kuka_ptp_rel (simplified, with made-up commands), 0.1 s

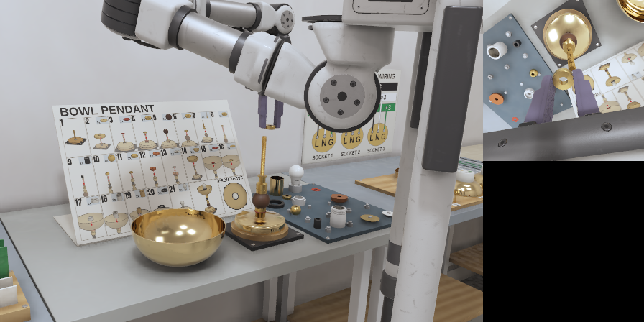R joints -6 108 78 127 69 88 114, 418 -319 256, 0 0 -100, 83 56 0, 24. Torso joints 651. Base. Camera 179 738 425, 27 -93 -23, -96 -28 4

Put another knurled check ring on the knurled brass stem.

PTP_REL {A1 -0.27, A2 -0.12, A3 0.05, A4 0.28, A5 0.15, A6 -0.07, A7 0.02}
GRIP(0.5)
